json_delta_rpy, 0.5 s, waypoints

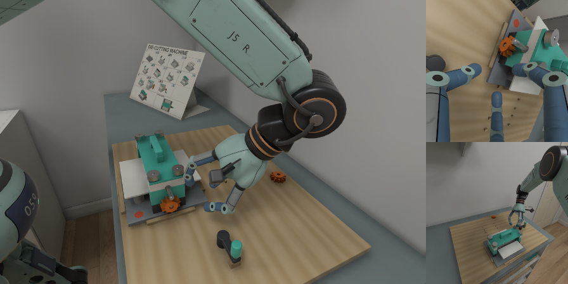R 443 -191 938, -42 42 -80, 12 90 41, 51, tips 0 -34 147, 29 17 146, -29 16 146. Base. Camera 307 -504 1237, 37 79 -49, 91 -41 3

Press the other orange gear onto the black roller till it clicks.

{"arm": {"position": {"x": 111.6, "y": 17.7, "z": -12.1}, "rotation": {"roll": -38.0, "pitch": 5.1, "yaw": 10.2}, "thumb": {"thumb_x": 0.0, "thumb_y": -0.2, "thumb_z": -0.2}, "index": {"index_x": -0.2, "index_y": 0.0, "index_z": 0.0}, "middle": {"middle_x": -0.7, "middle_y": 0.1, "middle_z": 0.1}}, "base": {"forward": 0.1, "left": 0.0, "turn_left": 0.0}}
